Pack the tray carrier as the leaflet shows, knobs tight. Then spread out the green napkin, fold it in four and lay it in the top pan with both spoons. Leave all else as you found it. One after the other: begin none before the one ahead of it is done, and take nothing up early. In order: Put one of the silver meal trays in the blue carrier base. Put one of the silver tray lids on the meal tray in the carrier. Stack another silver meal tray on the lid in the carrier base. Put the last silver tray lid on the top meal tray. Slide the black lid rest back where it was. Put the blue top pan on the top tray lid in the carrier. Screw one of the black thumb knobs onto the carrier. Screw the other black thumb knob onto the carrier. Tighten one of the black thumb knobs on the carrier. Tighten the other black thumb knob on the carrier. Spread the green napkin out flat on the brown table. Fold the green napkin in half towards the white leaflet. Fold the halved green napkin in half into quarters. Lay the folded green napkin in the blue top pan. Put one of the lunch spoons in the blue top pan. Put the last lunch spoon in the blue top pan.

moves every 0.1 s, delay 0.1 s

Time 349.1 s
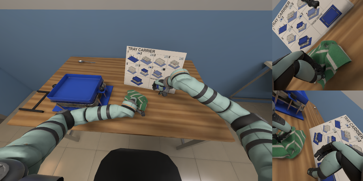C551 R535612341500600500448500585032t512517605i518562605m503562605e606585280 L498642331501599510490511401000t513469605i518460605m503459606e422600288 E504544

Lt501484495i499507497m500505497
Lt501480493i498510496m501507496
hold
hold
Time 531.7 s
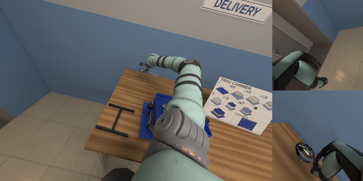C541 R544599435502599513513487598000t515530591i516543592m506538553e572535343 L370571189500600500585500448032t512483605i518438605m504438606e441505128 E444535

R494463466
R495463467
R496466469
R496470473
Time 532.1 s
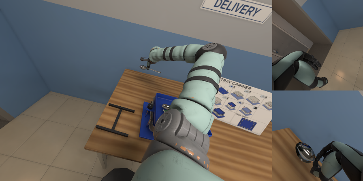C541 R542584421502599513513487598000t515530591i516543592m506538553e576517333 L370571189500600500585500448032t512483605i518438605m504438606e441505128 E444535

R497478481
R498486489e504494493
R499493495
hold
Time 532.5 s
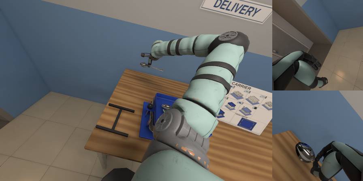C541 R540574412501599512513487598000t515531591i516543592m506538553e577509326 L370572189500600500585500448032t512483605i518438605m504438606e441506128 E444535

R501499499
hold
B500501499
B497506494
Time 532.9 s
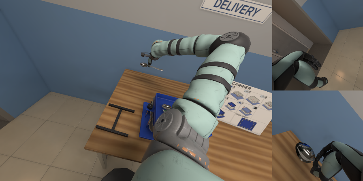C541 R540575412501599512513488598000t515531591i516543592m506538553e577509326 L370572189500600500585500448032t512483605i518438605m504438606e440506128 E444535

B493516485
Rt502512492 B488527475
B483537465
B480546457
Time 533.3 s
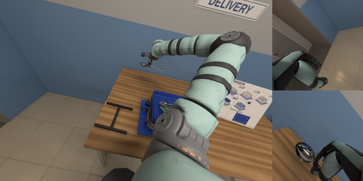C541 R540575411501599512513488598000t515530591i516543592m506538553e579508320 L370571188500600500585500447032t512483605i518438605m504438606e439505124 E444535

B478553451
B476557448
B476558446
B477557447
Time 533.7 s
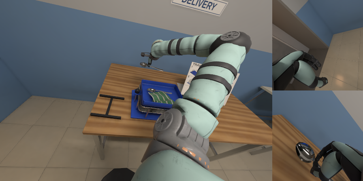C541 R540574412501599512513488598000t515530591i516543592m506538553e579509322 L370572189500600500585500448032t512483605i518438605m504438606e438506126 E444535

B478554450
B479548455
B482540462
B487530471
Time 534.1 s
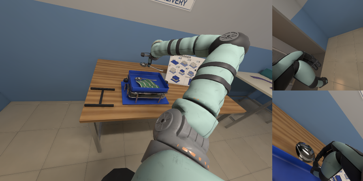C541 R540574413501599512513488598000t515530591i516543592m506538553e578509325 L370572190500600500585500448032t512483605i518438605m504438606e439506128 E444535

B492520481
B496508492
hold
hold
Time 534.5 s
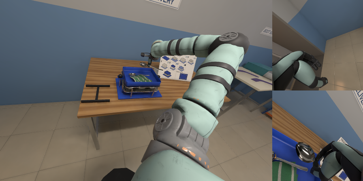C541 R540574413502599512512487598000t515530591i516543592m506538553e578509328 L370572190500600500585500448032t512483605i518438605m504438606e441506129 E444535

hold
hold
hold
hold
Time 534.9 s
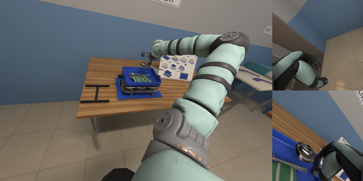C541 R540575412501599512513488598000t515530591i516543592m506538553e577509326 L370572189500600500585500448032t512483605i518438605m504438606e441506128 E444535

hold
hold
hold
R497499496500498500500
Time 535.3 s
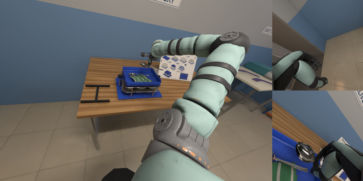C541 R540575412501599512513488598000t515530591i516543592m506538553e577509326 L370572189500600500585500448032t512483605i518438605m504438606e441506128 E444535

R493499492500495500500
R487500487500490500500
R480502482500486500500
R476502479500483501500
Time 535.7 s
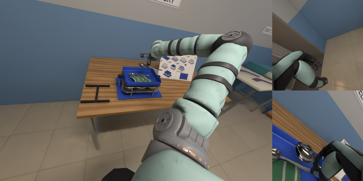C541 R535575408500599512502488599000t515530591i516543592m506538553e578507324 L370572189500600500585500448032t512483605i518438605m504438606e441506128 E444535

R476503478500482501500
R480510481500485500500
R485516486500489500500
R491521492
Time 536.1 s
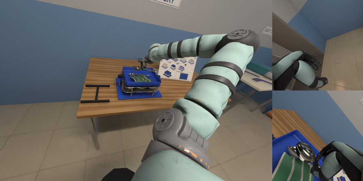C541 R526579400498599512478488597000t515530591i516543592m506538553e579507324 L370572189500600500585500448032t512483605i518438605m504438606e441506128 E444535

R497524497500498501500t502513491i502491494
R501521500
R502516500t502511493i502492496
R501513499t501507495i501496498
